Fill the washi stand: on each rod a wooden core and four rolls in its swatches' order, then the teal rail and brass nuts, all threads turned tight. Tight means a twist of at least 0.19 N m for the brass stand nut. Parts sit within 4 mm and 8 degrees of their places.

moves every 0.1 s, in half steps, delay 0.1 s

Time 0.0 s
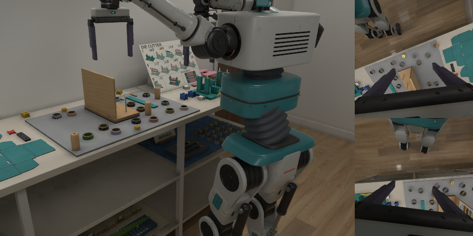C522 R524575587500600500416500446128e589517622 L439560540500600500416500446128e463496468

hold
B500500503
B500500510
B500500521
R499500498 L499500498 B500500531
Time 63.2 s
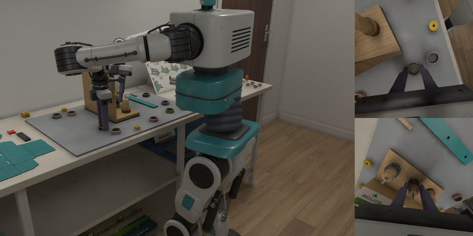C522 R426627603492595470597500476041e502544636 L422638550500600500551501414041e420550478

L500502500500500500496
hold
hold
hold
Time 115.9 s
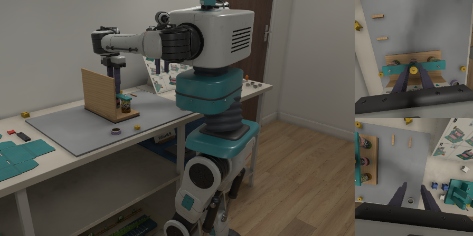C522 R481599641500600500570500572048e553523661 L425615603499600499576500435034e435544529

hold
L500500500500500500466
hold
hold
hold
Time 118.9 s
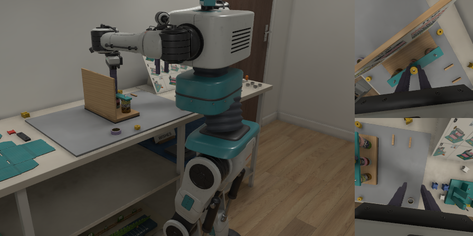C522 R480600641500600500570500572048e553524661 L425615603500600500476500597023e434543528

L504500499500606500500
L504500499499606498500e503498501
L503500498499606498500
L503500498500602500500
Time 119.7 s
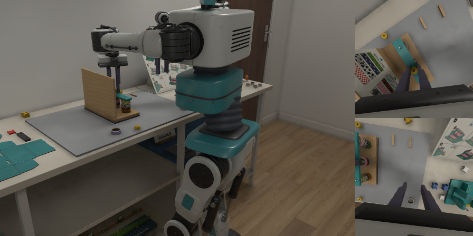C522 R480600641500600500570500572048e553523661 L425615603500600500594500535023e435543529

hold
hold
hold
hold
L500500500500476500500
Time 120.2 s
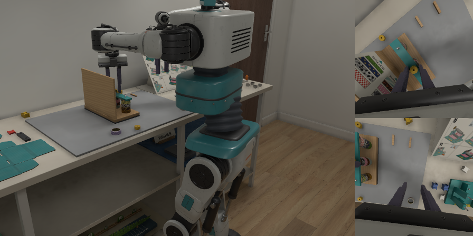C522 R480599641500600500570500572048e553524661 L425615603501600500595500531034e434542529

L501500502500450500500
L500500500500426500500
L500500500498406501500
L500500500498396501500
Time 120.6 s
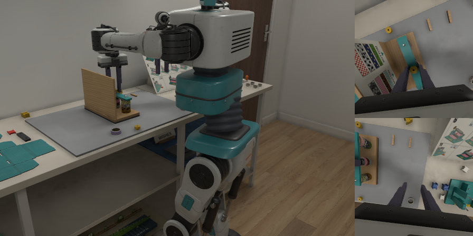C522 R481599641500600500570500572048e553524661 L426615603501600500579499562034e434543529

L500500500500394500500e499498498
L500500500500394500500
L500500500500394500500
L500502500500394500500e498496497
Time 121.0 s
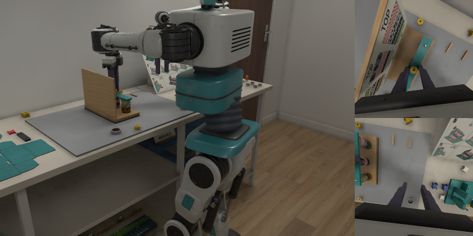C522 R480599641500600500570500572048e553523661 L425615603501600500510500600034e435543529

L497500499500394500500
L500498500500396500500
L501498502500396500500
L500500500500394500500
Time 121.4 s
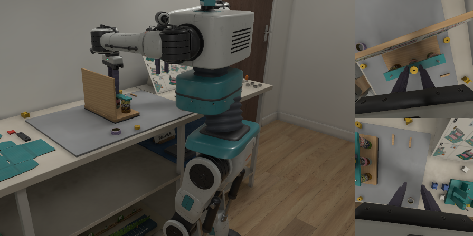C522 R480599641500600500570500572048e553524661 L425615603500600501435500576034e434543528

L500502500500394500500e500498500
L500500500500394500500
L500500500500394500500
L502502499499394498500
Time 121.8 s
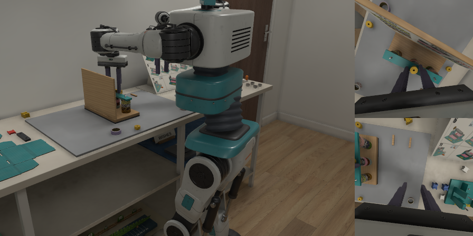C522 R480599641500600500570500572048e553523661 L425615603500600501400500504034e434543528

L500500500500394500500e501498502
L500498500500396500500
L500498500500396500500
L500502500500394500500e501500502
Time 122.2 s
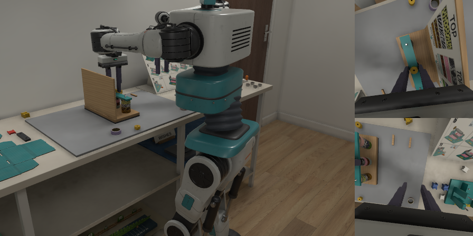C522 R481599641500600500570500572048e553523661 L425615603499600500428500431034e434543528

L500502500500394500500
L500498500500394500500
L500500500500394500500e501500502
L500500500500394500500
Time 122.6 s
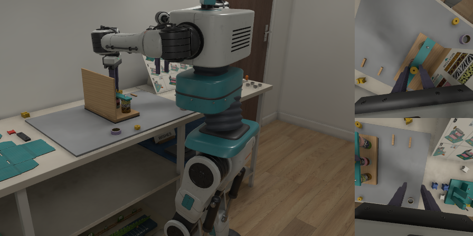C522 R481600641500600500570500572048e553523661 L425615603499600500501500400034e435544529

L500500500500398500500
L500500500500418500500
L500500500500442500500e499494496
L500500500500468500500
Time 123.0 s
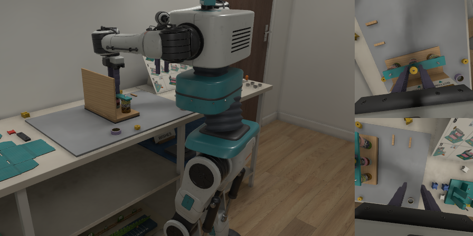C522 R480599641500600500570500572048e553523661 L425615603500600499568500427034e435545529

hold
hold
L500500500500500500466
hold
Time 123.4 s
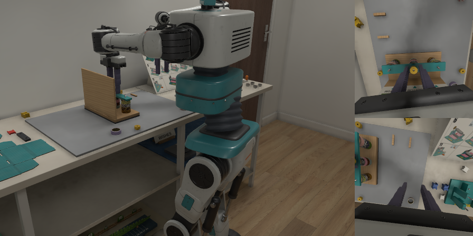C522 R480599641500600500570500572048e553523661 L425615603500600499578500437034e435544529

hold
hold
L502500499500504500500
L502500499502524499500
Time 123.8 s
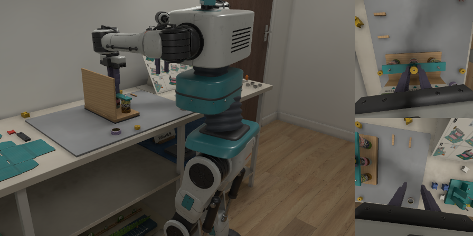C522 R480599641500600500570500572048e553523661 L425615603500600499578500437025e435544529

L502500499500548500500
L502500499500574500500
L500500500500594500500
L500500500500604500500e499496498
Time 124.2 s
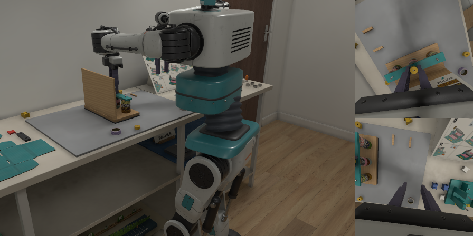C522 R480599641500600500570500572048e553523661 L425615603499600500534500406025e435544529

L500500500500606500500
L500500500500606500500
L500500500500606500500
L500500500500606500500e499496498
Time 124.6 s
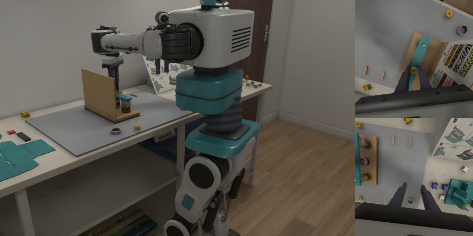C522 R480599641500600500570500572048e553523661 L425615603499600500464500407025e434544528

L500500500500606500500
L500500500500606500500
L500500500500606500500
L500500500500606500500e499494498
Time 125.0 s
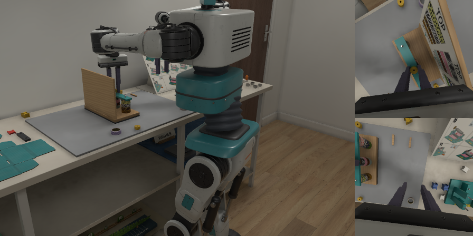C522 R481600641500600500570500572048e553523661 L425615603500600501408500462025e434544528

L500500500500606500500
L500500500500606500500
L502500499500606500500
L502500499500606500500e500498500
